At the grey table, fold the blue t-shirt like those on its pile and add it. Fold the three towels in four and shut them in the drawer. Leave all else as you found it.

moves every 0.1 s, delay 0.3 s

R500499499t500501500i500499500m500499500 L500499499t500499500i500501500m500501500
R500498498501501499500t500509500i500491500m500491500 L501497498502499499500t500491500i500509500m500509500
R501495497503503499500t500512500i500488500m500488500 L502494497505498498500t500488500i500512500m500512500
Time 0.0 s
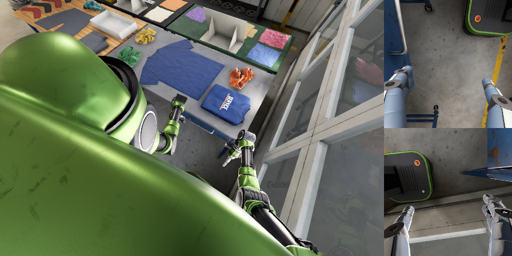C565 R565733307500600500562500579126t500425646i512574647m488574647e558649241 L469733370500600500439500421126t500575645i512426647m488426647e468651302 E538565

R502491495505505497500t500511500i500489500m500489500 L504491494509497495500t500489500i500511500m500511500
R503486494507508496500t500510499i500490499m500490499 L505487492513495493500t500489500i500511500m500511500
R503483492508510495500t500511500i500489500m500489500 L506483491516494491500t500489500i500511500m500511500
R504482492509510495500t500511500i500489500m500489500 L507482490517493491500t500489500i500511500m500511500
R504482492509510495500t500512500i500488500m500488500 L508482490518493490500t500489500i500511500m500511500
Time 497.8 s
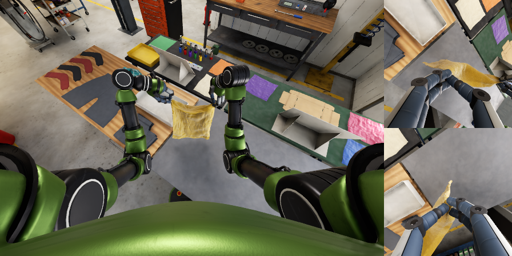C562 R530641366500600500554500416000t500494645i512506647m488508646e549644289 L469634365533592521592464514000t500506645i512498647m488499647e441646286 E500562

B484495482
Lt500476485 B472492469
L504496493 B462490457
B453488446
B446486438
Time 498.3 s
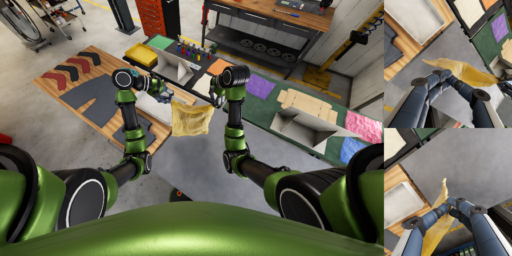C562 R530641364501600499553499416000t500494645i512506647m488508646e552644283 L470634364533592521592463514000t500506645i512498647m488499647e444646282 E500562

R501499497501500500500 B440485432
B437484428
B436484427
B437485428
B441486432
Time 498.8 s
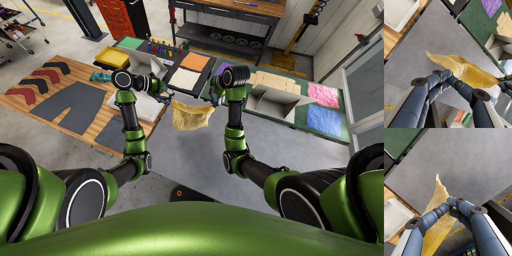C562 R529641365500600500554500416000t500494645i512506647m488508646e551645283 L469634364533592521592464514000t500506645i512498647m488500647e443646283 E500562

B446487438
B453488446
B462490456
B473492468
B484495481
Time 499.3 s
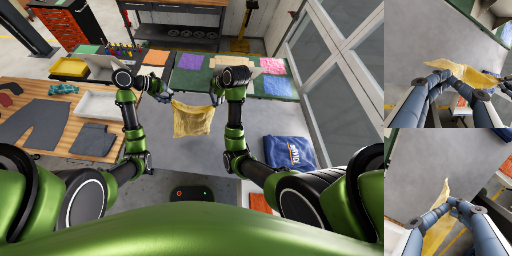C562 R529641366500600500554500416000t500494645i512506647m488508646e550645287 L469633365533592521592464514000t500506645i512498647m488500647e442646286 E500562

hold
hold
hold
R499499500
hold
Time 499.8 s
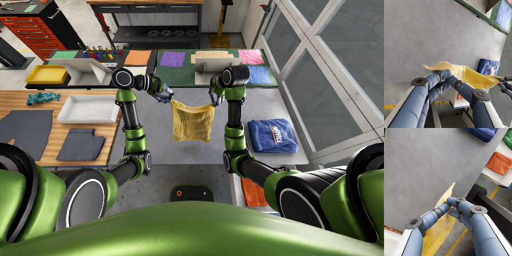C562 R529641367500600500554500416000t500494645i512506647m488508646e548645291 L469633366533592521592464514000t500506645i512498647m488500647e440646288 E500562

R502497494
hold
hold
hold
hold
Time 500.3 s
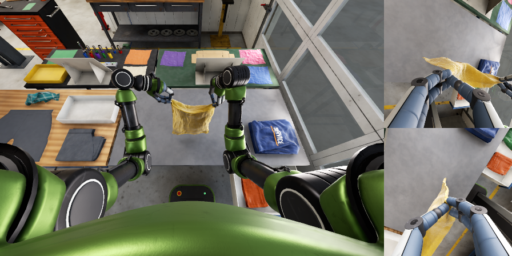C562 R530641365500600500554500416000t500494645i512506647m488508646e549645289 L469634365533592521592464514000t500506645i512498647m488500647e441646286 E500562

hold
hold
hold
hold
hold
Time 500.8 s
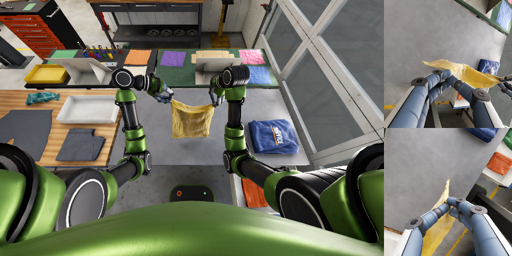C562 R530641365500600500554500416000t500494645i512506647m488508646e549644288 L469634365533592521592464514000t500506645i512498647m488500647e441646286 E500562

R504501497 L500501498500501500500
R508502496500501500500 L500502496501502500500
R512502494500502500500 L499502494501503500500
R512502493 L499501493
R509501494 L500501494
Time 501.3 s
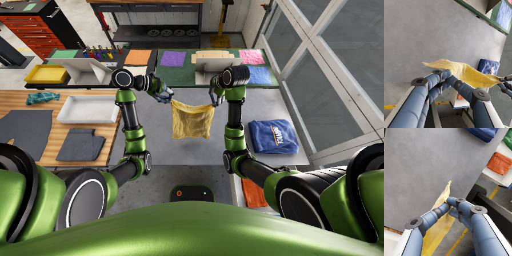C562 R530641365500600500554500416000t500494645i512506647m488508646e549645288 L469634365533592521592464513000t500506645i512498647m488500647e441646286 E500562

R505500496
hold
L500499499
hold
hold
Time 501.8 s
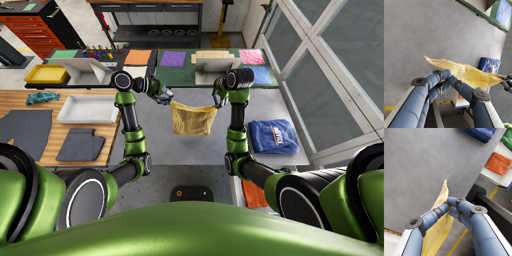C562 R534642364500600500552500415000t500494645i512506647m488508646e550646287 L469635363534592521592464511000t500506645i512498647m488500647e441646284 E500562

hold
hold
hold
hold
hold
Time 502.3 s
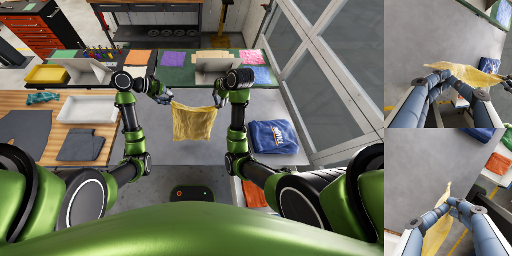C562 R534642364500600500552500415000t500494645i512506647m488508646e551646286 L469635363534592521592464511000t500506645i512498647m488500647e441646284 E500562

hold
hold
hold
hold
hold
